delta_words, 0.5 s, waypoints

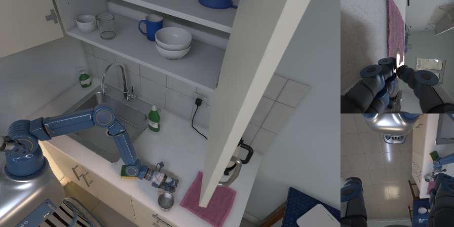R -424 518 273, 0 100 0, 61 0 80, 115, tips 0 -72 116, 15 70 117, -15 70 117. L 69 1058 469, 92 28 -29, 26 -96 -8, 0, tips 0 11 115, 15 -8 119, -15 -9 120. Camera 1112, 4 74 67, 100 -5 0

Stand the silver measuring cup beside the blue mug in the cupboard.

R right 0 L left 13 up 55 away 14 ccw 3t500490493i500511495m500511493
